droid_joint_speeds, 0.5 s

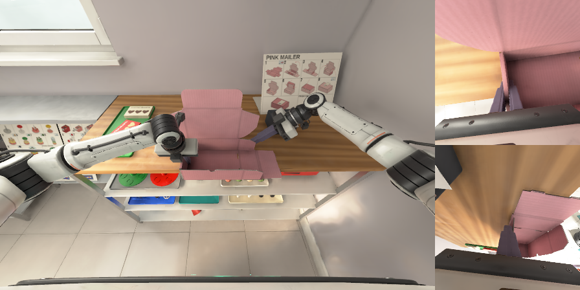R joints 65 36 -65 57 112 -76 100, 579 -154 897, -1 71 -71, -100 -1 0, 0. L joints 64 34 -76 106 52 -88 68, 499 127 868, 31 0 -95, 0 -100 0, 9. Torso joints 388. Base. Head 0 48. Camera 148 0 1355, 67 0 -74, 0 -100 0

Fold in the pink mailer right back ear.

[-0.20, 0.41, -0.14, 1.11, -0.33, 0.79, 0.94, 1.00, 0.00, 0.00, 0.00, 0.00, 0.00, 0.00, 0.00, 1.00, 0.000, 0.000, 0.000, 0.000, 0.00, 0.00]
